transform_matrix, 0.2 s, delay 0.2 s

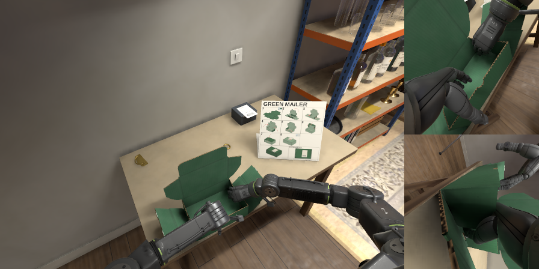R 566 -130 799, 62 1 -79, 6 100 5, 0, tips 12 32 104, 17 42 105, 5 42 104, -11 41 102, -24 41 92. L 475 8 859, -16 6 -98, -92 35 17, 80, tips 12 4 104, 18 -85 105, 3 -93 104, -10 -83 103, -23 -82 89. Base. Camera 145 184 1672, 67 -30 -68, -47 -88 -8
right matrix: -0.783 0.058 0.619 0.566 0.078 0.997 0.005 -0.130 -0.617 0.052 -0.785 0.799; gripper: 0.000; thumb: 0.012 0.032 0.104; index: 0.017 0.042 0.105; middle: 0.005 0.042 0.104; ring: -0.011 0.041 0.102; little: -0.024 0.041 0.092
left matrix: -0.355 -0.921 -0.163 0.475 -0.935 0.350 0.057 0.008 0.004 0.173 -0.985 0.859; gripper: 0.080; thumb: 0.012 0.004 0.104; index: 0.018 -0.085 0.105; middle: 0.003 -0.093 0.104; ring: -0.010 -0.083 0.103; little: -0.023 -0.082 0.089
base: 0.000 0.000 0.000

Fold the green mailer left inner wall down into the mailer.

right matrix: -0.788 0.061 0.612 0.565 0.081 0.997 0.005 -0.131 -0.610 0.054 -0.791 0.794; thumb: 0.022 0.062 0.088; index: 0.016 0.026 0.097; middle: 0.004 0.035 0.101; ring: -0.010 0.038 0.101; little: -0.025 0.039 0.091
left matrix: -0.541 -0.840 0.032 0.480 -0.840 0.539 -0.058 0.086 0.031 -0.059 -0.998 0.906; gripper: 0.074; thumb: 0.013 0.004 0.104; index: 0.018 -0.083 0.106; middle: 0.003 -0.085 0.105; little: -0.024 -0.083 0.089
